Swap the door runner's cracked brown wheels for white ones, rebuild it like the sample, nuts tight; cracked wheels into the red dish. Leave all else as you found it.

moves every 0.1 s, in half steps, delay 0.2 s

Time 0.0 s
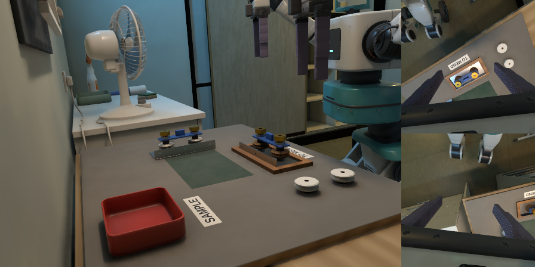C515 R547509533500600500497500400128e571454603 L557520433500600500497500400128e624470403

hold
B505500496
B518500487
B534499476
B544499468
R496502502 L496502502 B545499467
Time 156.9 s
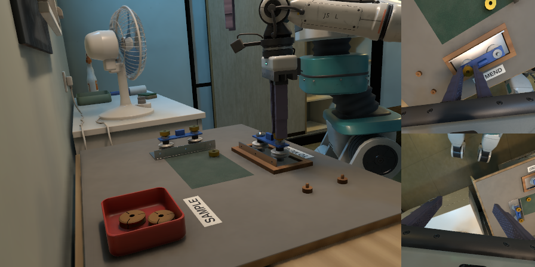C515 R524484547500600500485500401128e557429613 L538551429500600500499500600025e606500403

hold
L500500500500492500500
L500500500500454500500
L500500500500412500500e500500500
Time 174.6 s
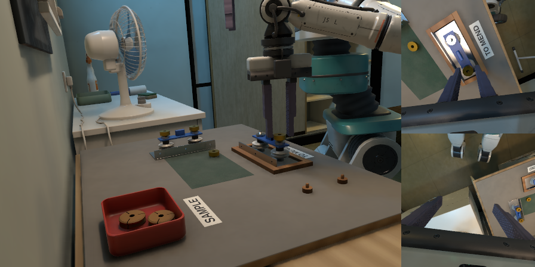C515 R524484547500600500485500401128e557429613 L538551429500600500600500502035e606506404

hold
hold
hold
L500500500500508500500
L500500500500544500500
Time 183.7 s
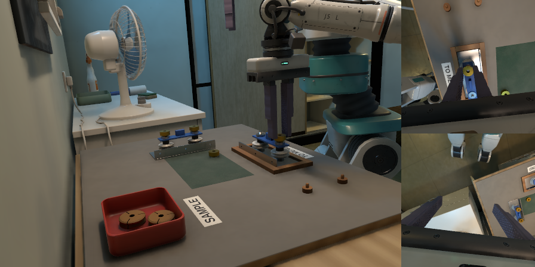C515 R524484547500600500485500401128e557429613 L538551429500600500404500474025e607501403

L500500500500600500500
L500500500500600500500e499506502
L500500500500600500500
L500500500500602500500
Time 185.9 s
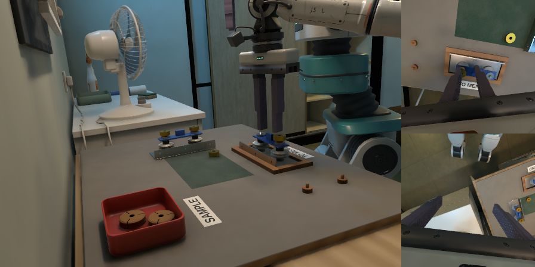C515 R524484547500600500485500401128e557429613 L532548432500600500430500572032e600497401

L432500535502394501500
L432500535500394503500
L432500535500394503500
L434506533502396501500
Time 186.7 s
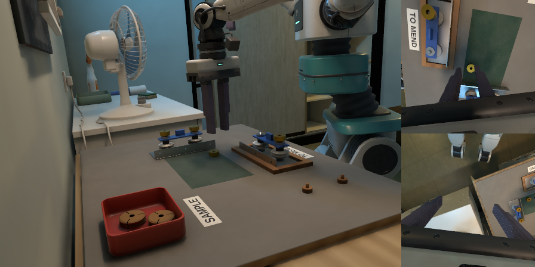C515 R524484547500600500485500401128e557429613 L503551447501600500426500433032e566468406

hold
hold
hold
L500500500
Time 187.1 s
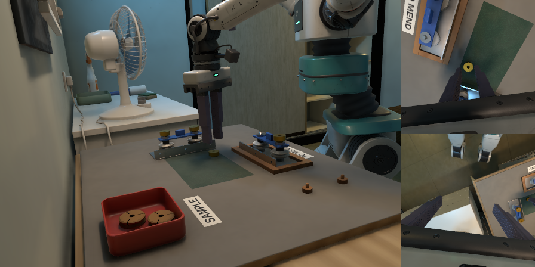C515 R524484547500600500485500401128e557429613 L501556448500600500436500423032e560465409

L500510500500500500506
L500526500e490492507
L501536498e486492509
L500536500e487496508
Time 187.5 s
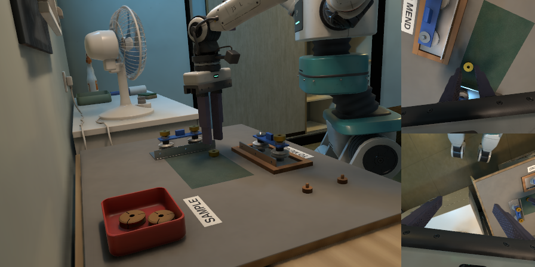C515 R524484547500600500485500401128e557429613 L501558448500600500436500423032e560466409

L500528500
L500514500
hold
hold
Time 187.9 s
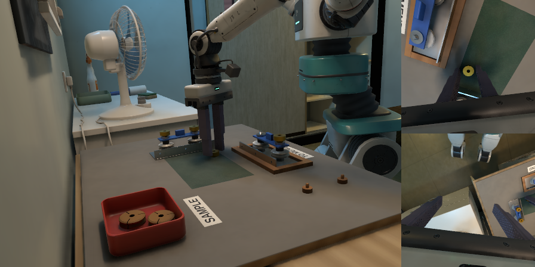C515 R524484547500600500485500401128e557429613 L501564448500600500436500423038e557464411

hold
hold
L500500500500500500462
hold
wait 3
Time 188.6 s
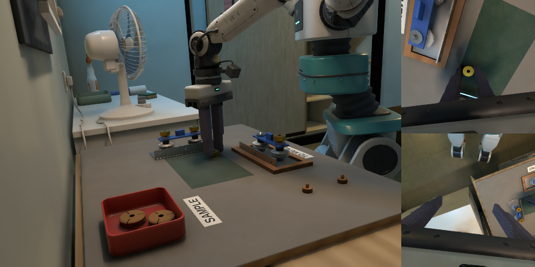C515 R524484547500600500485500401128e557429613 L501564448500600500436500423025e557464411

hold
L500486500
L500464500
L506444499500488500500
L514430498500466500500
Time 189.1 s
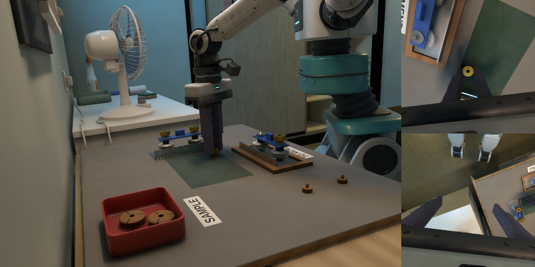C515 R524484547500600500485500401128e557429613 L501562448500600500436500423025e557464411

L527434497500436500500
L538454496498410499500
L544476495500394497500e541532478
L545490496501390498500
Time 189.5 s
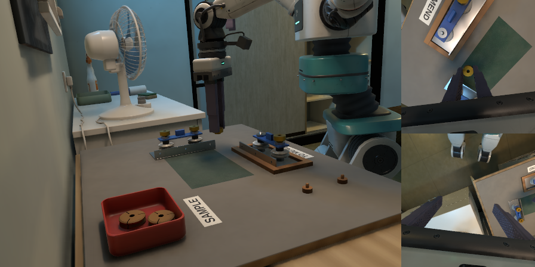C515 R524484547500600500485500401128e557429613 L505548448499600500467500406025e565464407

L545498496500388500500
L545500496500388500500
L545500496501388498500
L546500494501388498500
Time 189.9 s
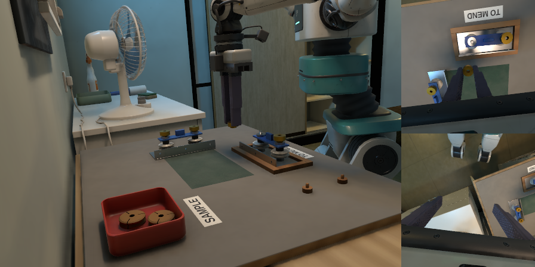C515 R524484547500600500485500401128e557430613 L515546447499600500548500412025e574473402

L546500494500388497500e537564497
L547500497500388497500e534552500
L544500498500394500500e532552506
L538500496500404500500e532550506
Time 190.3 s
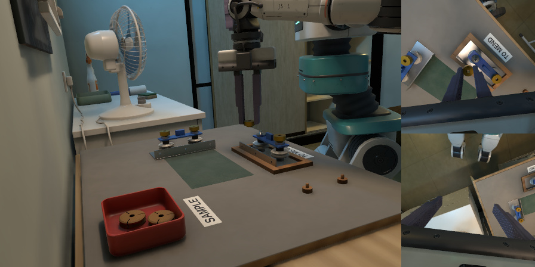C515 R524484547500600500485500401128e557429613 L525546446500600500598500479025e583489401

L528500496501432498500
L514500498500468497500
hold
hold
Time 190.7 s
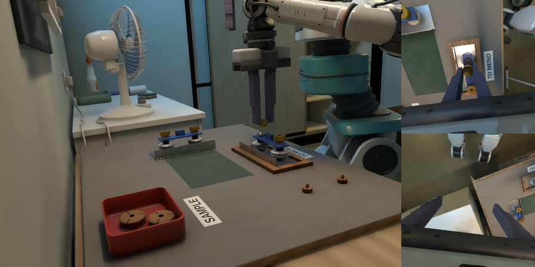C515 R524484547500600500485500401128e557430613 L532546445500600500592500538025e590500402

L495506511
L492510521
L493514520
L495516511
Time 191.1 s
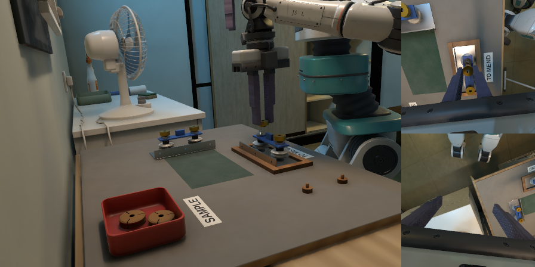C515 R524484547500600500485500401128e557430613 L532547446501600499592500539025e589498402

L498516503
L500514500
L500508500
hold
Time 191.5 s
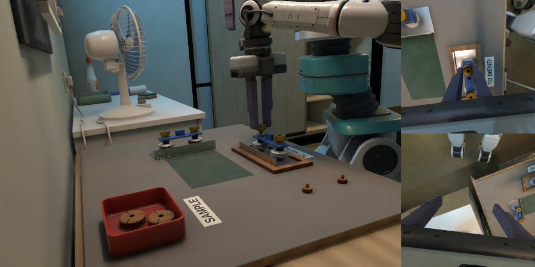C515 R524484547500600500485500401128e557430613 L531550448500600500592500539025e587495401

hold
L500502500500546500500
L500502500500594500500
L500502500500610500500
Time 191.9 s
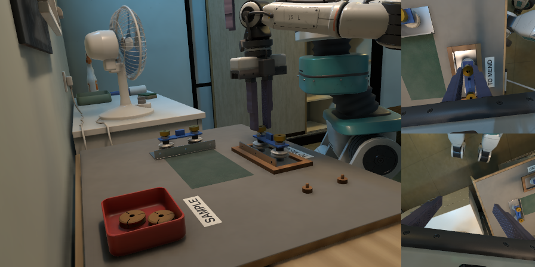C515 R524484547500600500485500401128e557429613 L531551448500600500594500535025e588496401

L500502500500610500500e501492498
L500502500500610500500
L502502501500610500500
L502502501500610500500
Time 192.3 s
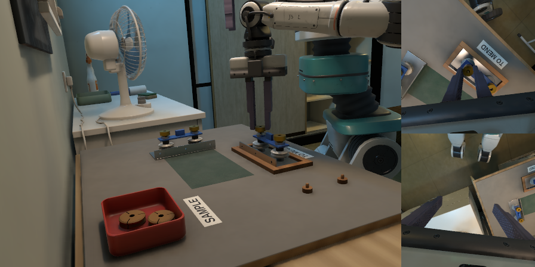C515 R524484547500600500485500401128e557429613 L531551448500600500590500455025e588495401

L502502501500610500500
L503502500500610500500
L503502500500610500500e503496500
L503502500500610500500
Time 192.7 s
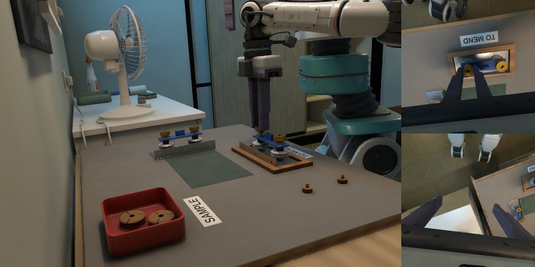C515 R524484547500600500485500401128e557429613 L531551449500600500527500404025e588495401

L503502500500610500500
L501502498500610500500
L501502498498610499500
L501502498498610499500
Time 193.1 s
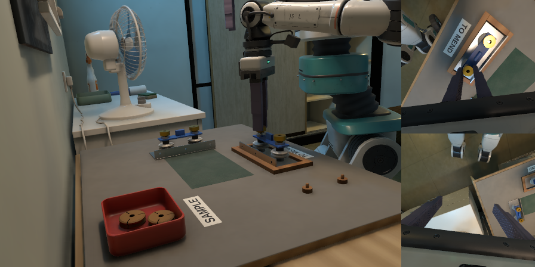C515 R524484547500600500485500401128e557429613 L531551449500600500446500416025e588494401

L502502497500610500500e503496500
L502502497500610500500
L501502498497610500500
L500502497499608502500
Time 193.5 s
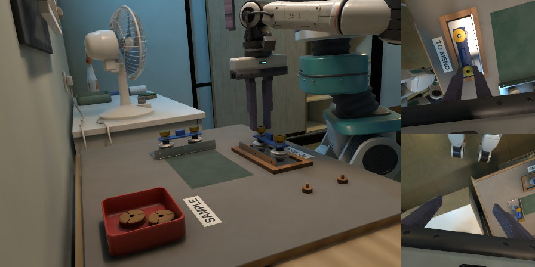C515 R524484547500600500485500401128e557429613 L531551449500600501401500483025e588494401

L500502497500608500500
L500502497500610500500
L500502497499610502500
L500500497499610502500e501490498
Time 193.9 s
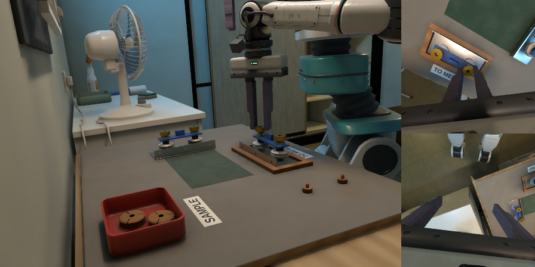C515 R524484547500600500485500401128e557429613 L531551449500600500421500562025e588493401

L498500499500610500500
L498500499500610500500
L498500499499602502500
L498500499500564500500
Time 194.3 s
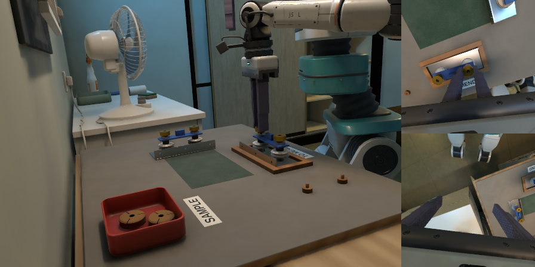C515 R524484547500600500485500401128e557430613 L531551449501600500493500600025e588492400

L498500499500522500500
hold
L500500500
L500500500500500500510
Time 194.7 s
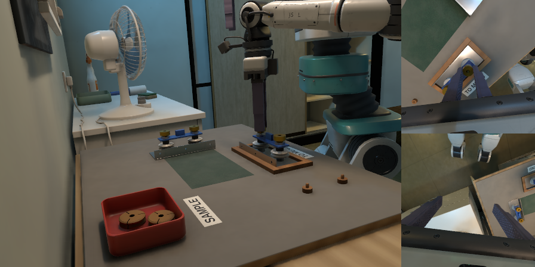C515 R524484547500600500485500401128e557430613 L531551449500600500531500595025e588492400

hold
hold
hold
L500500500500492500500
L500500500500454500500
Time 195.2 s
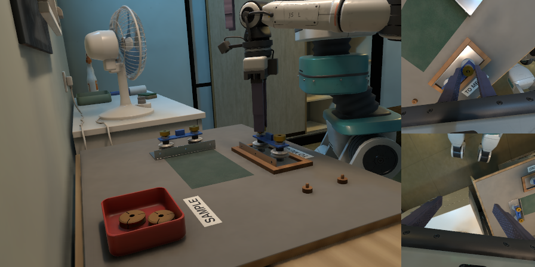C515 R524484547500600500485500401128e557430613 L531551449500600500532500595035e588492400

L500500500500412500500
L500500500500394500500
L500500500500390500500
L500502500500390500500e500498500
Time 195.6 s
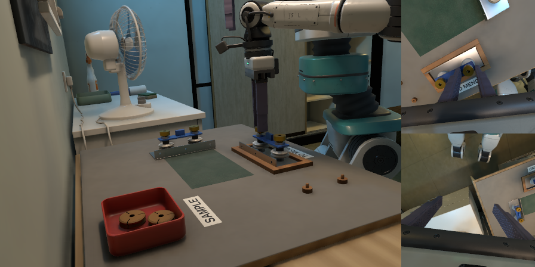C515 R524484547500600500485500401128e557430613 L531551449500600500487500599035e588493401

L500500500500390500500
L502500501500390500500
L500500500500390500500
L500500500500392500500
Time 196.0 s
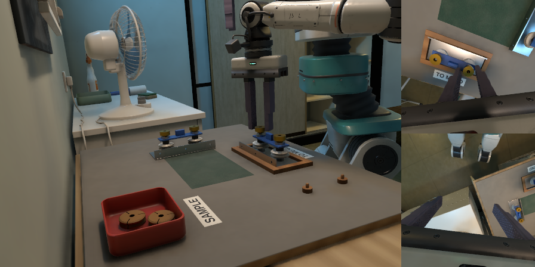C515 R524484547500600500485500401128e557430613 L531551449500600500418500557035e588493401

L500500500500392500500e500498500
L500500500501390498500
L500500500501390498500
L500500500500390500500
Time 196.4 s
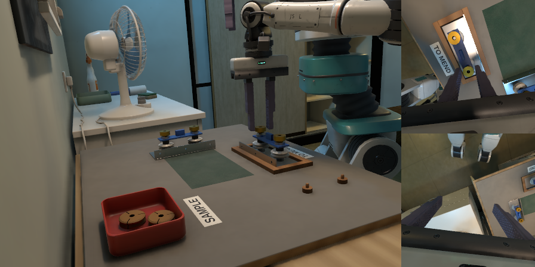C515 R524484547500600500485500401128e557429613 L531551449500600500403500477035e588494401

L500500500498390499500
L500500500500390500500e497494500
L500500500500390500500
L500500500500392500500
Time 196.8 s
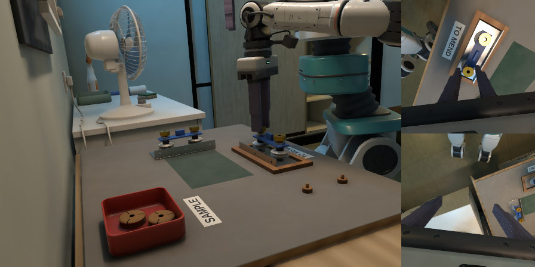C515 R524484547500600500485500401128e557429613 L531551449500600500452500412035e588495401

L500500500500392500500
L500500500500390500500
L500500500500390500500
L500500500502390501500e506502499
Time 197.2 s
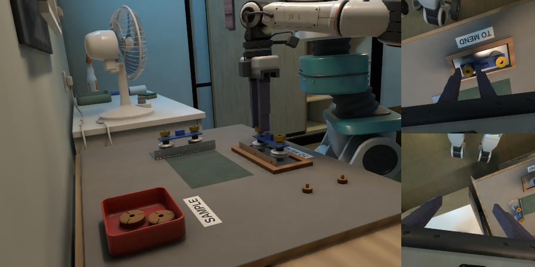C515 R524484547500600500485500401128e557429613 L531551449500600500532500405035e588495401

L500500500502390501500
L500500500501390498500
L500498500500390500500
L500500500500392500500
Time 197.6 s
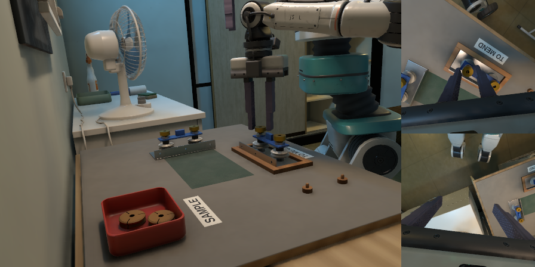C515 R524484547500600500485500401128e557429613 L531551449500600500592500461035e588495401

L500500500500398500500
L500500500500436500500
hold
L500500500500498500500
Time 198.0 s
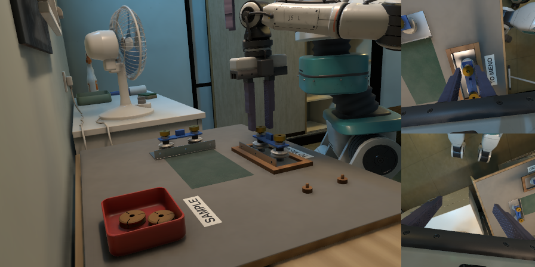C515 R524484547500600500485500401128e557429613 L531551448500600500593500536035e588496401

L500500500
L500500500500500500465
hold
hold
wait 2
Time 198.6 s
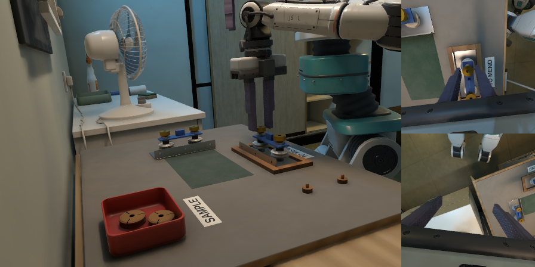C515 R524484547500600500485500401128e557429613 L531551448500600500592500539035e588496401

hold
L500500500500508500500
L500500500500546500500
L500500500500588500500e501492498
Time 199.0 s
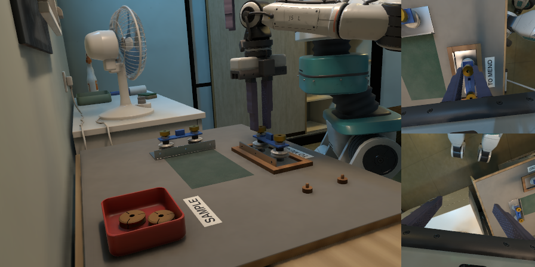C515 R524484547500600500485500401128e557429613 L531551448500600500592500538025e588496401

L500500500500606500500
L500500500500610500500
L500500500500610500500
L502500501500610500500
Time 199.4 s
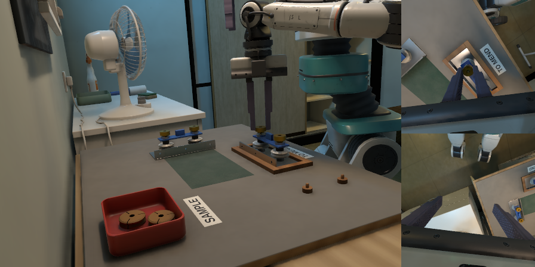C515 R524484547500600500485500401128e557429613 L531551448500600500597500475025e588495401

L502500501500610500500
L502500501500610500500e502490497
L502500501500608500500
L503500500500608500500
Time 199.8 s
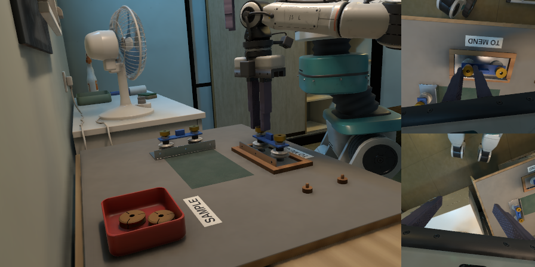C515 R524484547500600500485500401128e557429613 L531551449500600500546500411025e588496401

L501500498500610500500
L501500498498610499500
L501500498498610499500
L501500498500610500500
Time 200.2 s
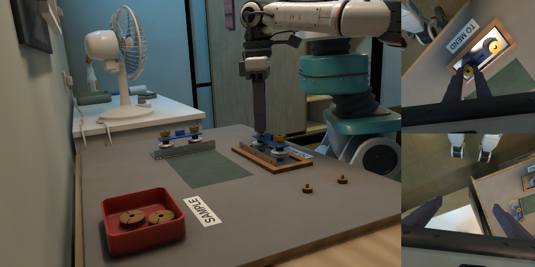C515 R524484547500600500485500401128e557429613 L531551449500600500465500406025e588495401

L501500498500610500500
L501500498497610500500e500490497
L501500498499610502500
L501500498500610500500
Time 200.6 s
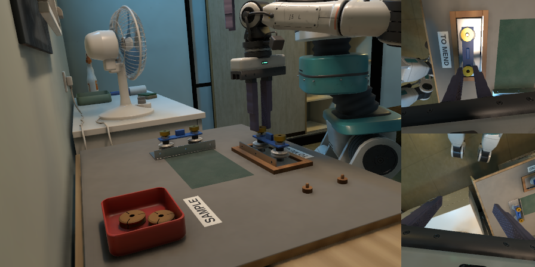C515 R524484547500600500485500401128e557429613 L531551449500600501407500463025e588495401

L501500498500610500500
L500500497499610502500
L500500497499610502500
L500500497499610502500e500494500
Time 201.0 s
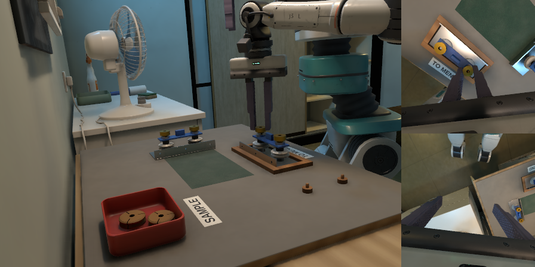C515 R524484547500600500485500401128e557429613 L531551449500600500410500544025e588494401

L498500499500610500500
L498500499500608500500
L498500499499608502500
L500500500500602500500
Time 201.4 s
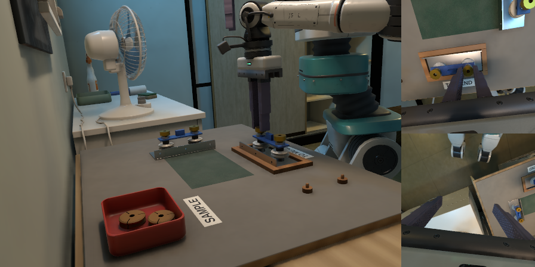C515 R524484547500600500485500401128e557429613 L531551449501600500473500596025e588492401

L500500500500564500500
hold
L500500500500504500500
hold
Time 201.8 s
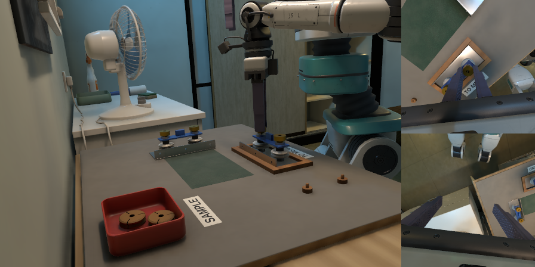C515 R524484547500600500485500401128e557429613 L531551449500600500531500595025e588493401

hold
L500500500500500500510
hold
hold
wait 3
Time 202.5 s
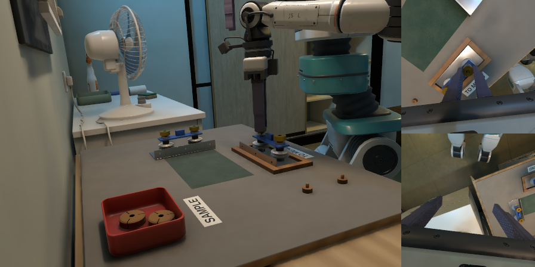C515 R524484547500600500485500401128e557429613 L531551449500600500531500595025e588493401

L500500500500492500500
L500500500500454500500e501494498
L500500500500412500500
L500500500500394500500
